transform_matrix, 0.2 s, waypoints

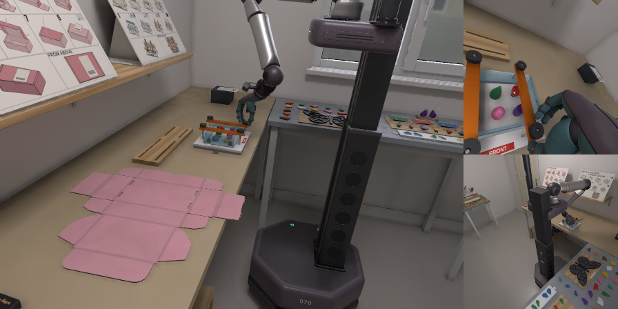R 356 8 865, 0 0 -100, 75 -67 0, 34, tips 15 22 124, 23 71 126, 6 71 125, -10 40 65, -21 39 59. Base. Camera 188 1274 1294, 15 -90 -42, -98 -20 7
matrix: 0.666 0.746 -0.003 0.356 0.746 -0.666 -0.001 0.008 -0.003 -0.001 -1.000 0.865; gripper: 0.034; thumb: 0.015 0.022 0.124; index: 0.023 0.071 0.126; middle: 0.006 0.071 0.125; ring: -0.010 0.040 0.065; little: -0.021 0.039 0.059
base: 0.000 0.000 0.000

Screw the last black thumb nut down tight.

matrix: 0.117 0.993 0.002 0.355 0.993 -0.117 0.004 0.009 0.005 0.002 -1.000 0.866; ring: -0.010 0.040 0.066; little: -0.021 0.039 0.060
